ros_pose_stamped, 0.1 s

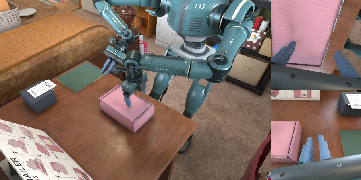R 496 -179 128, 83 4 -56, 18 -96 20, 14. L 503 32 99, -10 -1 -99, -99 -2 10, 92. Base. Camera 969 447 724, -54 -49 -68, -67 74 0
right_pose: {position: {x: 0.4958, y: -0.1792, z: 0.1282}, orientation: {x: 0.873, y: 0.126, z: 0.469, w: 0.047}}
right_gripper: {position: 0.0138}
left_pose: {position: {x: 0.5031, y: 0.0322, z: 0.0991}, orientation: {x: 0.712, y: -0.700, z: -0.035, w: 0.039}}
left_gripper: {position: 0.0916}
base: {forward: 0.0000, left: 0.0000, turn_left: 0.000}

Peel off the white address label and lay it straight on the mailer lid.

right_pose: {position: {x: 0.5194, y: -0.2184, z: 0.1443}, orientation: {x: 0.825, y: 0.242, z: 0.487, w: 0.153}}
right_gripper: {position: 0.0300}
left_pose: {position: {x: 0.5203, y: 0.0209, z: 0.1178}, orientation: {x: 0.712, y: -0.701, z: -0.026, w: 0.028}}
left_gripper: {position: 0.0533}
base: {forward: 0.0001, left: -0.0001, turn_left: 0.000}
